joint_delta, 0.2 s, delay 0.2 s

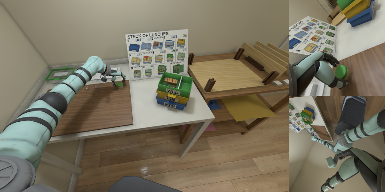R joints 140 135 -75 81 -60 152 -66, 139 -452 630, 38 83 41, -28 53 -80, 81, tips 13 -10 103, 18 89 104, 3 90 105. L joints 54 48 -30 51 102 -69 -22, 640 355 52, 0 -1 -100, -80 60 0, 50, tips 13 -8 105, 20 -71 106, 5 -71 105. Torso joints 246. Base. Head 16 42. Camera 136 22 569, 63 21 -75, 28 -96 -3

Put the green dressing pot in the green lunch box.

L496486502479493515477499t500501500i500500500m500500500 B500500500
